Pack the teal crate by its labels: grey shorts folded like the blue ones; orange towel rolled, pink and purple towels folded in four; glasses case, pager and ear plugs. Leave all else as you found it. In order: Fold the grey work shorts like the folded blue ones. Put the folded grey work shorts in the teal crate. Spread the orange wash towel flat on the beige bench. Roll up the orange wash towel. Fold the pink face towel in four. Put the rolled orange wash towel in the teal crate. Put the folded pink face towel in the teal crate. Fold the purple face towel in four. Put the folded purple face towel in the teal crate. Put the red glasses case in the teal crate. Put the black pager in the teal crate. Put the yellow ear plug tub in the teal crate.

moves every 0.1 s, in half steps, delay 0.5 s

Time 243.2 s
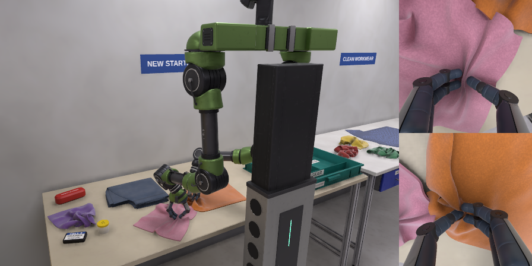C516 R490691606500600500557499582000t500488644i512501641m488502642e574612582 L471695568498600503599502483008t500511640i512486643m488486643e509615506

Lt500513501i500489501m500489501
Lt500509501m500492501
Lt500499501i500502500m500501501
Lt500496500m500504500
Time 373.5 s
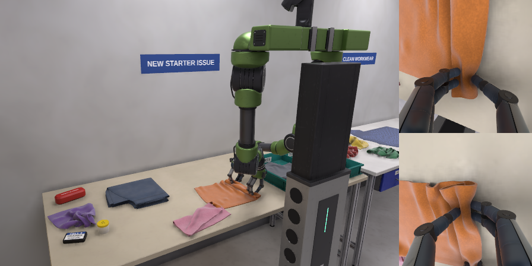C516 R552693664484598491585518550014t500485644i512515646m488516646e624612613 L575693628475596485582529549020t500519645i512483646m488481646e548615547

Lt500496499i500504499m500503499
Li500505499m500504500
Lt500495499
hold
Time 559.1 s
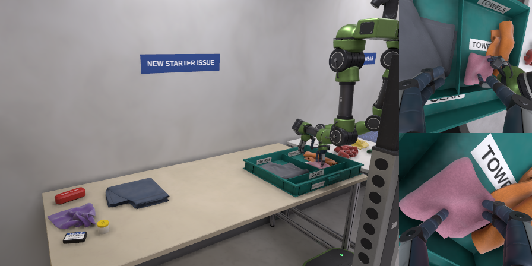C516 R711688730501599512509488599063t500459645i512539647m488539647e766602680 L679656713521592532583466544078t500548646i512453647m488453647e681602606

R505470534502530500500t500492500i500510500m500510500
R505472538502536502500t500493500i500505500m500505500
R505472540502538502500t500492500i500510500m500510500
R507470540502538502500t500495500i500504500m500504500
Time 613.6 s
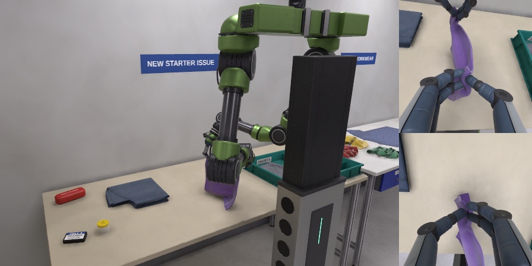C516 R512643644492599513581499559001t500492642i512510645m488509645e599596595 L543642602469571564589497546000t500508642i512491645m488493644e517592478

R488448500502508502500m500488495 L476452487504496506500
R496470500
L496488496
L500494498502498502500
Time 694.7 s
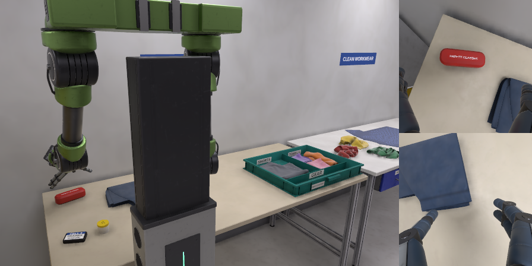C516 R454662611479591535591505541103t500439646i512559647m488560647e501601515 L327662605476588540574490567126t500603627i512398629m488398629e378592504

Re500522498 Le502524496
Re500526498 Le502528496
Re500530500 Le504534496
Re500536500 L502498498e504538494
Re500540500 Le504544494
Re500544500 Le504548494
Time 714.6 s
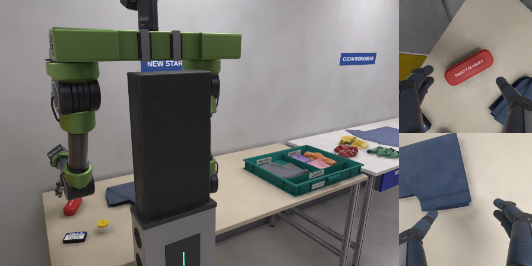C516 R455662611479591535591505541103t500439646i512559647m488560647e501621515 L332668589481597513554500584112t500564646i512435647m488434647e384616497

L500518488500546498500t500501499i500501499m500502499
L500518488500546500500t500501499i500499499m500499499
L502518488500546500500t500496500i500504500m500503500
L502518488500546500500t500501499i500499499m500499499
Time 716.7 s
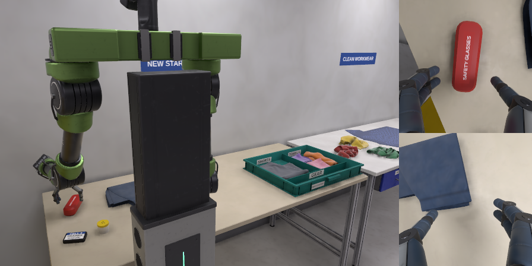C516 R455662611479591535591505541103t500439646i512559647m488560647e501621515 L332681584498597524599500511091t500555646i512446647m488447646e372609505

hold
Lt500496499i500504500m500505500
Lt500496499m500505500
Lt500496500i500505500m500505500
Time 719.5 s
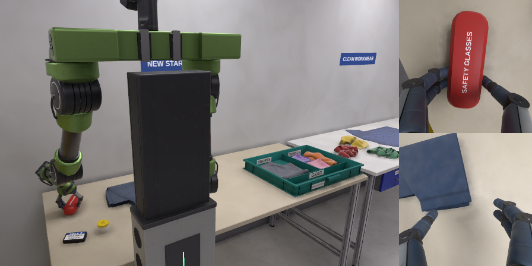C516 R455662611479591535591505541103t500439646i512559647m488560647e501621515 L332688586498597524600500510052t500534645i512465647m488465646e370607509

hold
R502500498 L500494498
Re500492500 L502490498e498490502
Re500482498 L502480498e498480502
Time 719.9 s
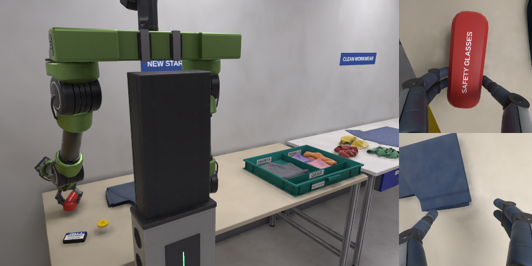C516 R455662611479591535591505541103t500439646i512559647m488560647e501621515 L332684586498597524600500510052t500534645i512465647m488465646e371608508

R502500498e500472498 L502472498e498470502
Re500464498 L502462498e498462502
Re500456498 L500456498e498454502
Re500452500 L500450498e498448502
Re500448500 L500448498e498446504
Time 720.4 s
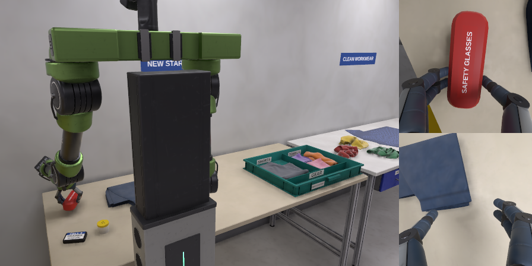C516 R455662611479591535591505541103t500439646i512559647m488560647e501620514 L332683586498597524600500510052t500534645i512465647m488465646e371607508

Re500450502 L502448498e498446502
Re500452502 L502450498e498450502
R500498498e500458504 L502456498e498456502
Re500466504 L502462498e498464502
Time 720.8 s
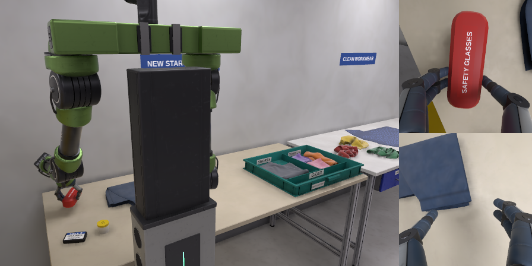C516 R455662611479592535591505541103t500439646i512559647m488560647e501614514 L332677586498597524600500510052t500534645i512465647m488465646e371601508

L502472498e498472504
hold
hold
R502498498
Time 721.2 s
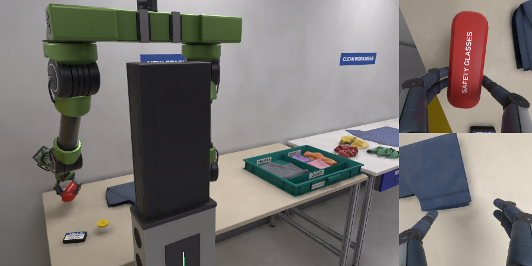C516 R455662611479592535591505541103t500439646i512559647m488560647e501608514 L332670586498597524600500510052t500534645i512465647m488465646e371594508

hold
hold
hold
R473500473496502500500i500501500 L494494494502498500500
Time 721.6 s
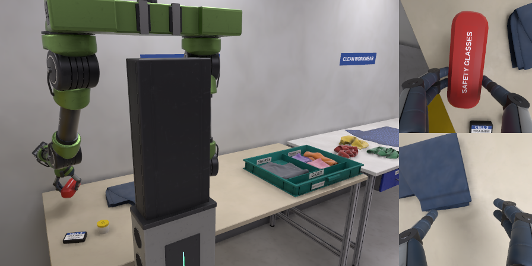C516 R455662611479591535591505541103t500439646i512559647m488560647e501603514 L332665586498597524600500510052t500534645i512465647m488465646e371589508

R446502450492504500500t500499500 L486490490502496500500
R424504431488506500500 L480488485502492500500
R416504425486506500500i500501500m500501500 L479486483504492500500
R413504421484506501500 L479488481504490500500
R413504421484506501500t500499500 L479488483504490502500
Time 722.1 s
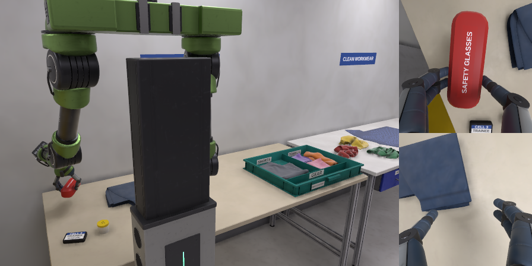C516 R454662610480592534591505541104t500439646i512559647m488560647e501603514 L332665586498597524599500510052t500534645i512465647m488465646e371589507

R413506421484506501500 L479488483502490502500
R412506423484506501500 L481488483502492502500
R412506423484506501500 L479486483502492502500
R412504423484506501500i500502500m500501500 L479486483504492500500
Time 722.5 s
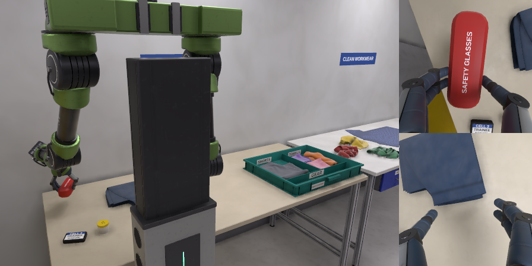C516 R443663600481594529592507538105t500438646i512560647m488560647e504602512 L328663584497597525599500514052t500534645i512465647m488465646e370590506

R413504421486504502500 L479486483504490500500
R413504421486504502500t500499500m500501500 L479488483504490500500
R413504421484506501500 L479488483502490502500
R413504421484506501500m500501500 L479488483502492502500
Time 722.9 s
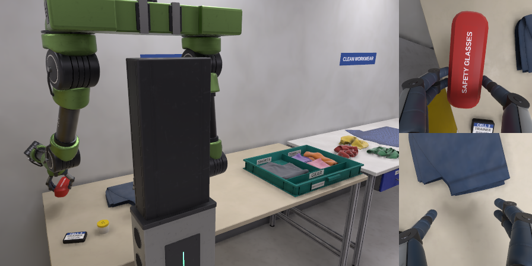C516 R428664588482596521594510533106t500437646i512560647m488561647e508602514 L325662581495596526598500519052t500534645i512465647m488465646e370591504

R413506421484506499500 L480486485504492502500
R412504423484506499500 L481488483504492500500
R412504423484506501500 L479486483504492500500
R414506423484506501500 L479486483504492500500
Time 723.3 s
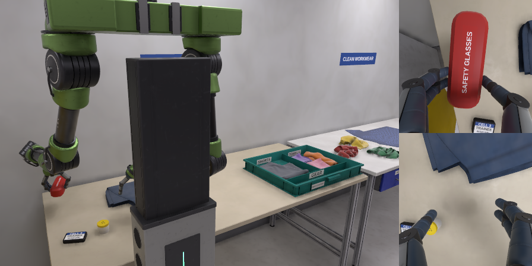C516 R413665575483598514595512530108t500437646i512562647m488562647e508603519 L321660579493596528597500524052t500534645i512465647m488465646e370592501

R420512427488504500500 L480488485502492502500
R430516436492504496500 L482490485502492502500
R436522440496504496500 L482490485502492502500
R440524444496504494500 L484490485502492500500
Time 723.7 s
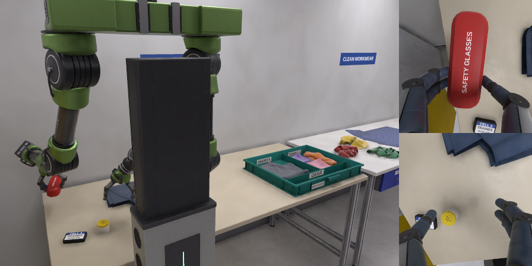C516 R397667561484599505596514524109t500436646i512562647m488562647e500604526 L317658576491595529596500529052t500534645i512465647m488465646e370592499

R440524444496506494500 L484490485502492500500
R440524446498506494500 L484490485502492500500
R442524446498504494500 L482490485502492502500
R442524446498504494500 L484490487502492502500
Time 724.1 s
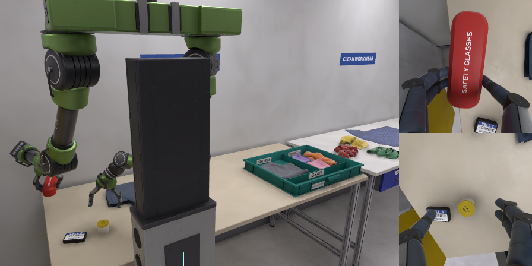C516 R385669551486599500597514521109t500436646i512562647m488562647e491603529 L313657574489595530594500533052t500534645i512465647m488465646e369593498

R442524444498504494500 L484488487502494502500
R440524444498504494500 L484488487502494502500
R442524444498504494500 L484488485502492500500
R444522448498504496500 L484490485502492500500
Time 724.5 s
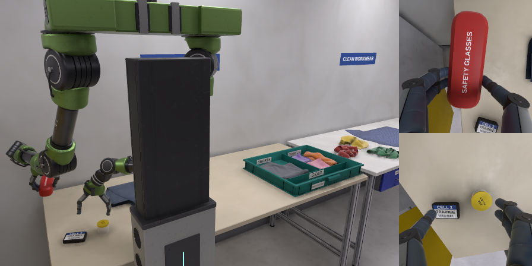C516 R374674542490599500598510518109t500436646i512562647m488562647e481602530 L310655572488595530593500537052t500534645i512465647m488465646e369593496

R461514461498504498500
hold
hold
hold
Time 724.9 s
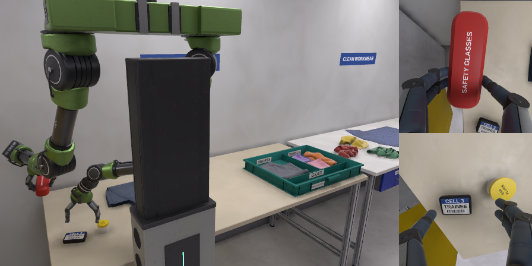C516 R366678534493600499599507516109t500436646i512562647m488562647e471600529 L307654570486594531591500540052t500534645i512465647m488465646e369593495

hold
R502500500
hold
hold
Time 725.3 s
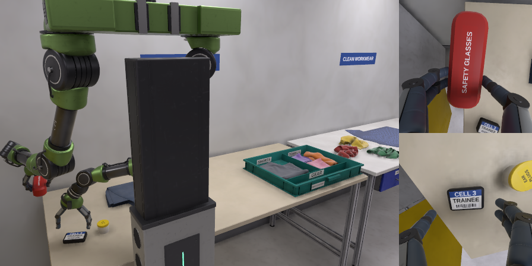C516 R359680528495600498599505514109t500436646i512562647m488562647e461596528 L305654569486594531590500543052t500534645i512465647m488465646e368593495

hold
hold
hold
R506498500 L506496498
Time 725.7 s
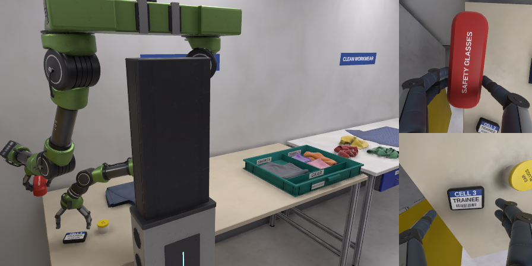C516 R359680528495600498599505514109t500436646i512562647m488562647e461596528 L305653569486594531590500543052t500534645i512465647m488465646e368593495

Lt500474493i500524494m500524494
hold
hold
R502512500500500498500 L502496500
R502526500i500501500
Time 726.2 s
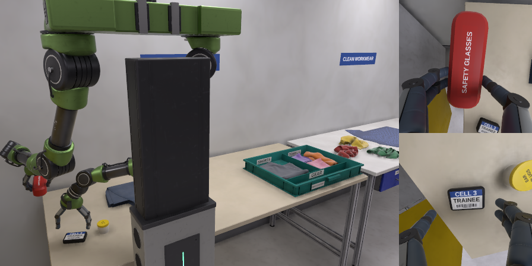C516 R359680528495600498599505514109t500436646i512562647m488562647e461596528 L305653569486594531590500543052t500534645i512465647m488465646e368593495

R502536502502500496500
R502540502502500496500
R502540500502500496500
R504542500502500496500i500501500m500501500
R502540500502498496500t500504500i500498500m500497500
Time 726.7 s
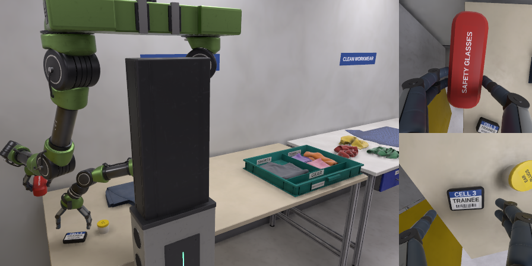C516 R359681529495600498599505514109t500436646i512562647m488562647e461596528 L306653569486594531590500543052t500534645i512465647m488465646e369593494

R502540500t500501500i500499500m500499500
R502526500502500498500t500505501i500497501m500496501
Rt500498500i500500499m500501500
hold
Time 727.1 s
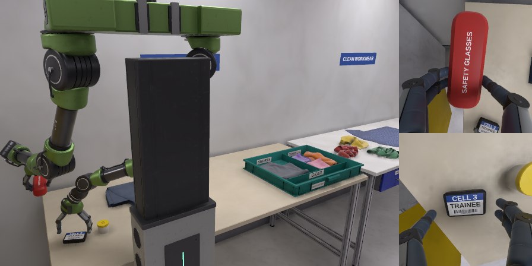C516 R359688529498600499599502514109t500436646i512563647m488562647e454593528 L305653569486594531590500543052t500534645i512465647m488465646e369593495

R504500498t500502499i500499499m500498499
Ri500496500
Ri500495500m500496500
Rt500505500i500495500m500495500
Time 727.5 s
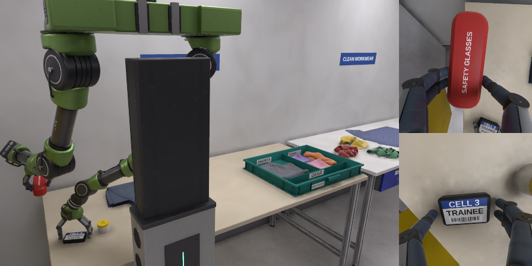C516 R359694529500600500599500514105t500439646i512562647m488561647e449589529 L305653569486594531590500543052t500534645i512465647m488465646e369593495

Rt500505500i500495500m500495500
Rt500505500i500495500m500495500
Rt500505500i500495500m500495500
Rt500501500i500495500m500495500
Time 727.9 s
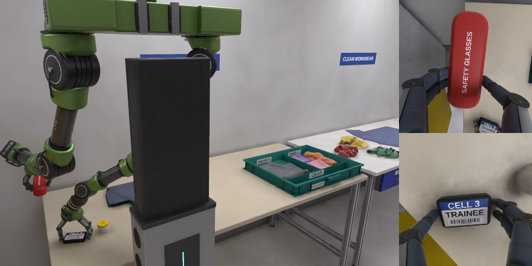C516 R359695529500600500599500514100t500441645i512558647m488558647e447589528 L305653569486594531590500543052t500534645i512465647m488465646e369593494

Rt500504500i500497500m500497500
Rt500514501i500490501m500491501
Rt500524499i500484500m500485500
Rt500525498i500482500m500482500
Rt500525498i500480500m500480500
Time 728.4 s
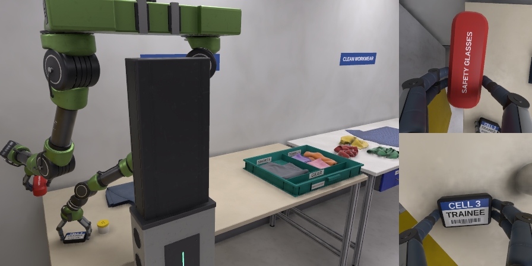C516 R359695529500600500599500514089t500446645i512552646m488552646e447589528 L305653569486594531590500543052t500534645i512465647m488465646e369593495

hold
Rm500479499
R504490500i500479499
R504476500
R504462500
R502454500
R504452500
R502452500
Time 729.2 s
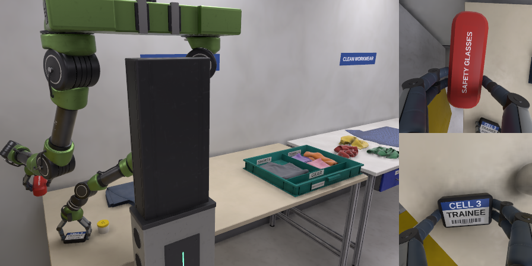C516 R359695529500600500599500514086t500449645i512552647m488552647e448589528 L305653569486594531590500543052t500534645i512465647m488465646e369593495

R504460500
R502474500
hold
hold
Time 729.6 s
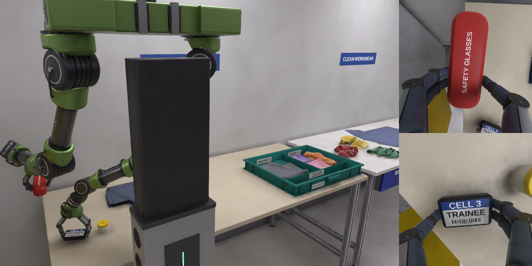C516 R359689529500600500599500514086t500449645i512552646m488552647e454592528 L305653569486594531590500543052t500534645i512465647m488465646e369593495

hold
R502496498
R504494500
R514480508500496504500 L508496500500502500500
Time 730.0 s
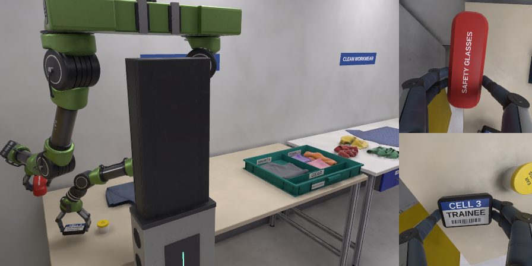C516 R360684529500600500599500514086t500449645i512552646m488552647e457594528 L305653569486594531590500543052t500534645i512465647m488465646e369593495

R525464517500494506500 L512496502500504500500
R535450525500492508500 L516496505500506502500
R541444527500492510500 L518498505500506502500
R541442529500492510500 L518498507500506500500
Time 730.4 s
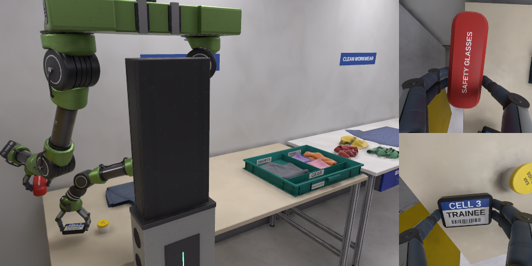C516 R359683529500600500599500514086t500449645i512552646m488552647e457594528 L305653569486594531590500543052t500534645i512465647m488465646e369593495

R545444531500492508500 L520498505502506500500
R561458546502492504500 L534498507502510500500
R580474563 L550500508500514500500
R596486575502494500500 L562502508500516500500
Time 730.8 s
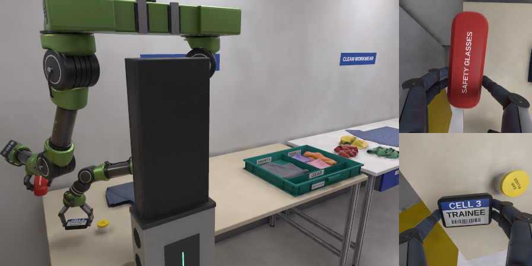C516 R363678532497600500598503517086t500449645i512552646m488552647e463597529 L307653569486594531591500541052t500534645i512465647m488465646e369593495

R603490581504494498500 L570502508500518500500
R605490583504494498500 L572500510500518500500
R605492583504494496500 L572500510500518500500
R605492583504494496500 L570502508500518500500
